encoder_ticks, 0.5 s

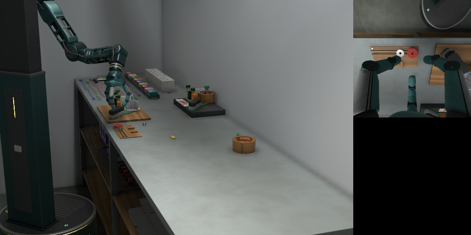R joints 94 32 69 -38 -86 -111, -23 -490 920, 0 0 -100, 97 25 0, 57, tips 0 -37 152, 32 19 152, -32 18 152. Torso joints 775. Base. Camera -2024 -1818 1526, 86 43 -27, 45 -89 0
3120,2408,2834,1621,1065,785,57,0,-37,152,32,19,152,-32,18,152,775,0,0,2048

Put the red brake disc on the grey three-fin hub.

3119,2405,2827,1621,1072,791,57,0,-37,152,32,19,152,-32,18,153,738,0,0,2048
